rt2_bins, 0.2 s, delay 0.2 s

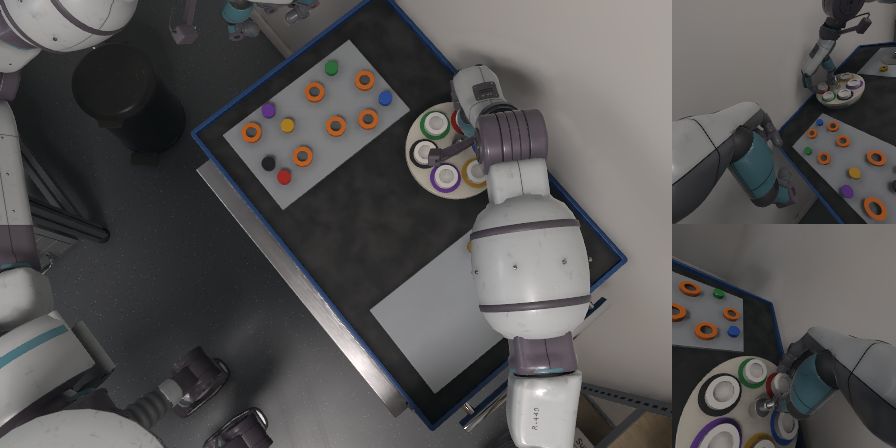R 887 104 68, 11 -7 -99, 56 83 0, 31, tips 21 32 153, 34 84 155, 9 84 154. L 698 391 193, 1 0 -100, -94 35 -1, 24, tips 24 -27 133, 25 -89 135, 8 -54 93. Base. Camera 486 -25 1042, 10 13 -99, 77 -63 0

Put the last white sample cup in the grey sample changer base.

0 130 127 127 136 140 128 219 128 128 128 128 128 128 128 128 128 128 128 128 128 128 128 205 128 128 128 128 128 128 128 128 128 128 128 128
